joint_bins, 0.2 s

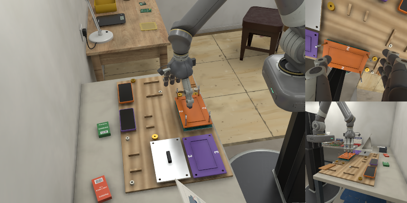R joints -15 22 -19 121 -1 43 46, 514 -15 133, 2 -2 -100, 39 -92 3, 147, tips 0 -86 176, 30 85 178, 0 84 178, -30 84 178. Torso joints 813. Base. Camera 560 1025 966, 6 -76 -65, -100 -2 -7

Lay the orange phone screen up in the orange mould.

139 134 133 114 125 136 101 240 128 121 128 128 121 128 128 122 128 128 121 128 128 128 128 128
